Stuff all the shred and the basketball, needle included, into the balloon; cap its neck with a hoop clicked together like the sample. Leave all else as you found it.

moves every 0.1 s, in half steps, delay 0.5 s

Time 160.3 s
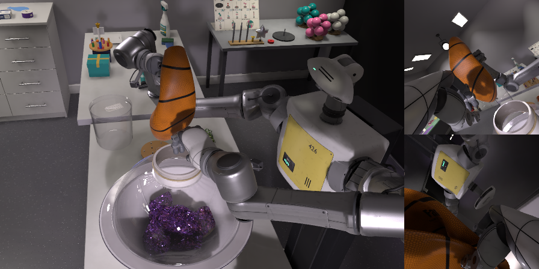C538 R492629461528500404596500528011t514520634i523545632m508549635r488555629e485696536 L501647417470582549542558430008t517462634i525437636m506437635r489437632e604609340

R499556506t501529492 L491528529508500505500
R502554504t501529492 L494528528507500507500
R504552500t501529493 L498526526509500507500
R504544500t501529493 L500528526510500505500
R504534502t501529493 L498528526510500505500
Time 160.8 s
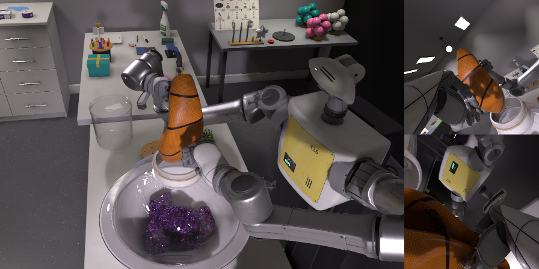C538 R497645456528500404596500528011t514520634i523545632m508549635r488555629e489709537 L505652414468579553541562433008t517462634i525437636m506437635r489437632e608616335

R502530504t501529493 L494528528507500507500
R500532504t501529493e511516507 L494528528507500507500e467558483
R498524500t501529493 L496520518
Rt501529493
Rt501528493 L500502500502500500500
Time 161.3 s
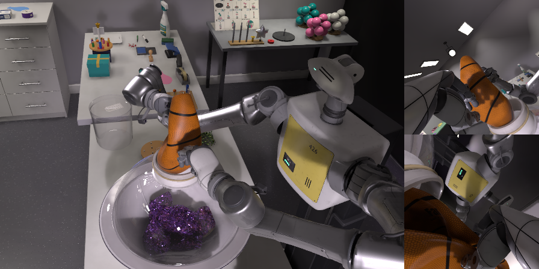C538 R497658457528499404596500528011t514520634i523545632m508549635r488555629e494719539 L503660421464573559538569438008t517462634i525437636m506437635r489437632e602628330

R499504494502498500500t501528493 L500500498
Rt501528493
Rt501528493
Rt501528493
Rt501528493
